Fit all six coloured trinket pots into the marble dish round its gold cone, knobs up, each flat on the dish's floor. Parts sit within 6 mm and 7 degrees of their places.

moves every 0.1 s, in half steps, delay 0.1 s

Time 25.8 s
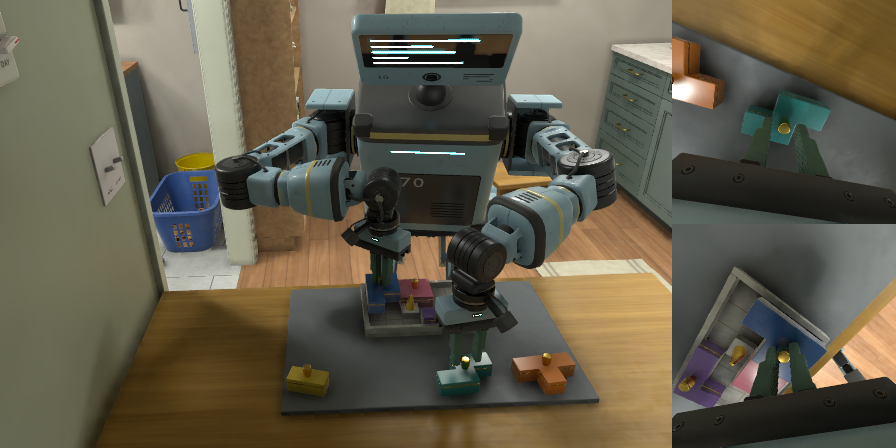C528 R519664500499600500421500562014e445614522 L551668442500600500402500481029e612603489

R500510500 L500508500
R498510502 L500508500
R498510502 L500510500500502500500
R498510502
R500510502
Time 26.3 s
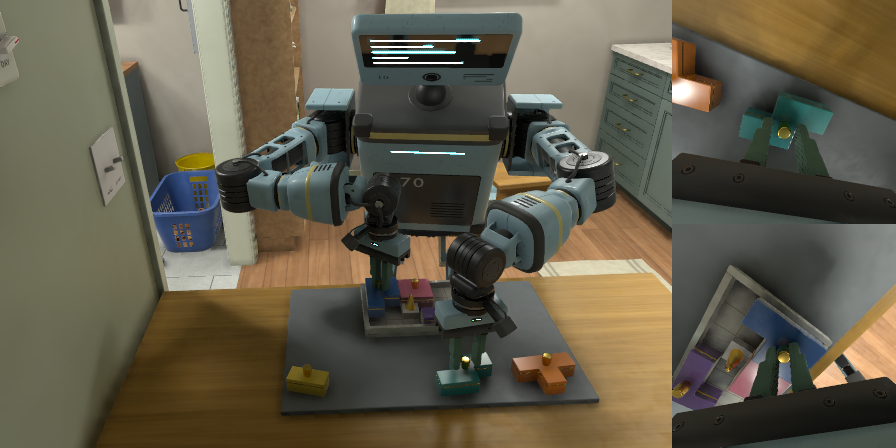C528 R519667500500600500421500561014e445615523 L551671442500600500402500482029e612604489

R500508500
hold
hold
R500500500 L500502500
hold
hold
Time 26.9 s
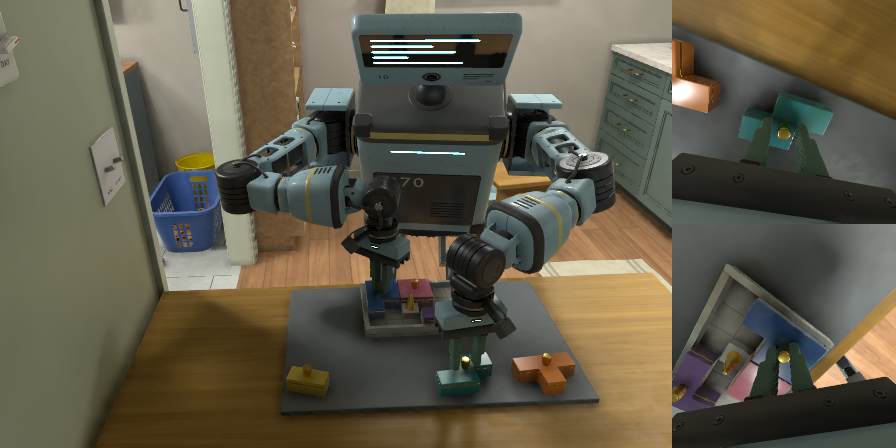C528 R519668500500600500421500562014e445616523 L551671442500600500402500482029e612604489

hold
hold
R500500500500500500514 L500500500500500500472
hold
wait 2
R500492500 L500490500
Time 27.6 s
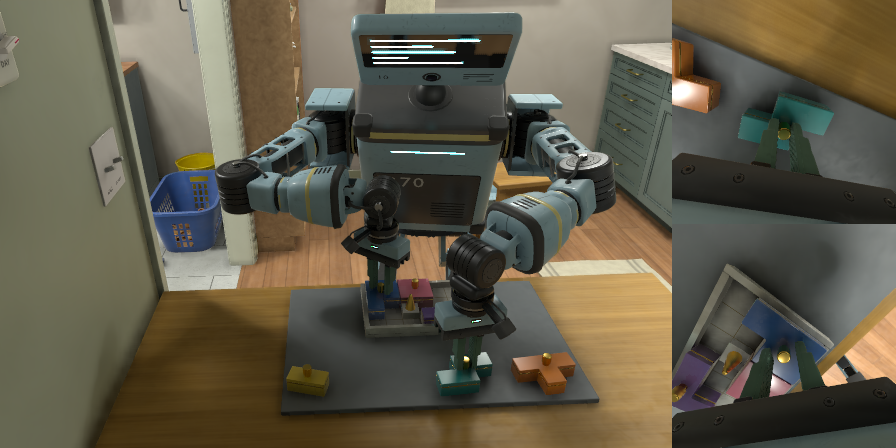C528 R519668500500600500421500562028e445616523 L551671442500600500402500482014e612604489

R500478500 L500476500
R500462500 L500454502
R497452496 L501436504
R489456481 L500428514
R476472461 L499434531
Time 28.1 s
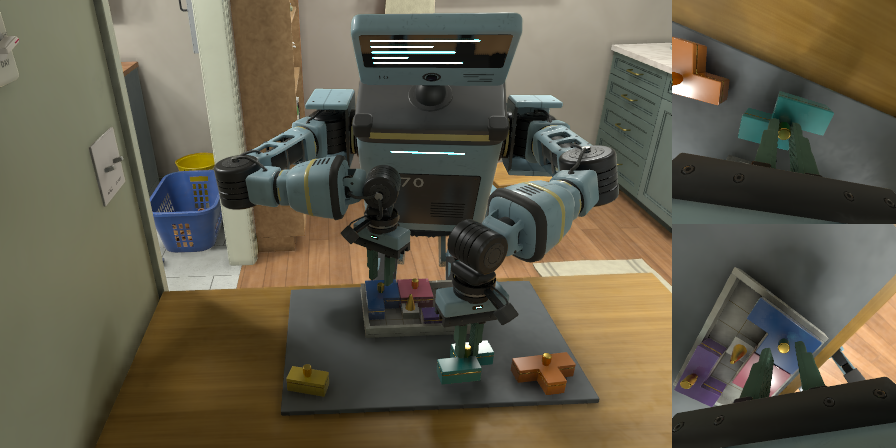C528 R519660499500600500421500561028e445611522 L551660443500600500402500482014e614598489

R462488439500502500500 L498452553500502500500
R451496423 L500474575500504500500
R444500414500504500500e496494503 L500490589500506500500
R443502410e500492500 L499498593502506500500e533480507
R443500408498504500500 L497500594502506500500e528480508
